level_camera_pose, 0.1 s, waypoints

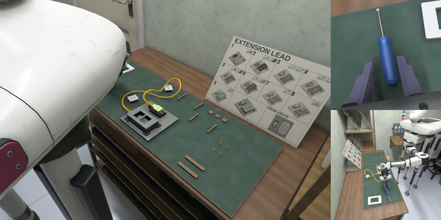R -259 576 898, -44 81 38, 66 0 75, 33. Base. Camera 636, 2 65 76, 100 -2 0
R435644475456581538566500575033 B500500500

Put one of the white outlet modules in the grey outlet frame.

R435635474455581538566501575033
